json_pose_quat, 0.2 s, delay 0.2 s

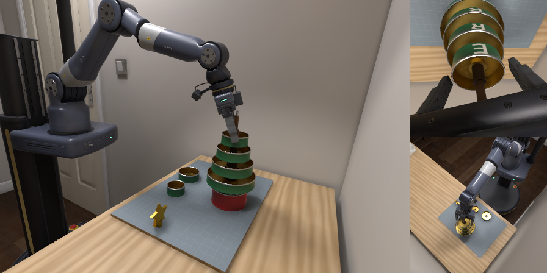R 732 -89 1016, 34 3 -94, -9 100 0, 94. Camera 780 -694 1177, -21 94 -28, 97 24 6
{"arm": {"position": [0.732, -0.089, 1.016], "rotation": [0.173, -0.046, 0.984, 0.009], "gripper": 0.094}}

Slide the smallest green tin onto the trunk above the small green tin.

{"arm": {"position": [0.710, -0.090, 1.051], "rotation": [0.174, -0.040, 0.984, 0.007]}}
